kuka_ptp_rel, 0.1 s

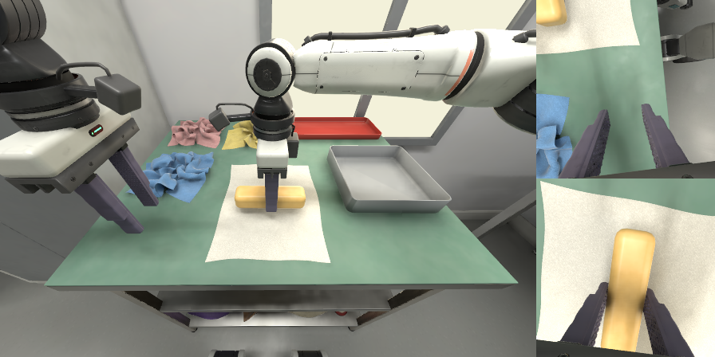R joints 110 13 -97 92 110 -87 -13, 427 -7 42, 0 0 -100, 100 -1 0, 45. L joints 111 55 -80 123 115 -105 -17, 335 215 108, 0 0 -100, -100 0 0, 44. Torso joints 201. Base. Head 0 43. Camera 153 0 356, 73 0 -68, 0 -100 0

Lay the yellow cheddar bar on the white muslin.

R: PTP_REL {A1 -0.51, A2 0.08, A3 -0.36, A4 0.31, A5 -0.53, A6 0.54, A7 0.14}
R: GRIP(43.1)
